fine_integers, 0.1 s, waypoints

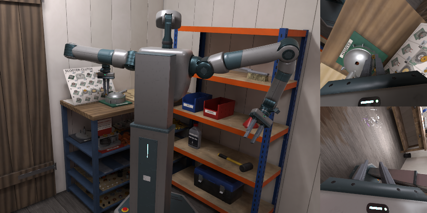R 16 -530 898, -64 30 -71, -31 74 60, 42. L 332 612 951, 0 0 -100, -36 93 0, 12. Base. Camera -1478 -582 1470, 89 36 -28, 38 -92 4
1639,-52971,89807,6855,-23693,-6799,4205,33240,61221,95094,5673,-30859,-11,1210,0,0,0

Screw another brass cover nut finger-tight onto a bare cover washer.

1613,-52950,89864,6858,-23691,-6808,4257,33201,61338,95059,4141,-31090,-3,10,58,-10,4
